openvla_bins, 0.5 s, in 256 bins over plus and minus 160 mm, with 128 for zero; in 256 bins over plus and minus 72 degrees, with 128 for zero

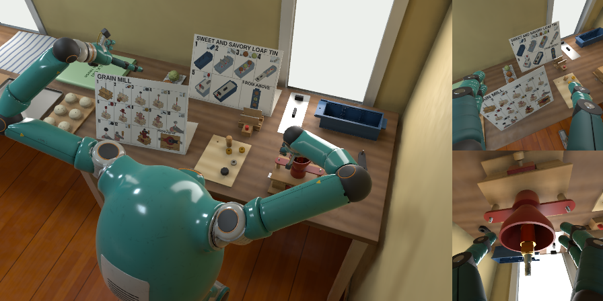R 272 21 1464, 25 27 93, -88 -34 33, 100, tips 0 -59 145, 12 58 147, -12 58 147. L -343 -315 1344, 48 -12 87, 72 62 -31, 126, tips 0 75 145, 12 -74 147, -12 -74 147. Base. Camera 1338, -4 -63 -77

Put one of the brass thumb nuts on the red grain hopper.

91 116 83 119 120 109 141 128 139 128 128 113 128 128 113 128 128 128 128 128 128 128 255 128 128 128 128 128 128 128 128 128 128 128 128
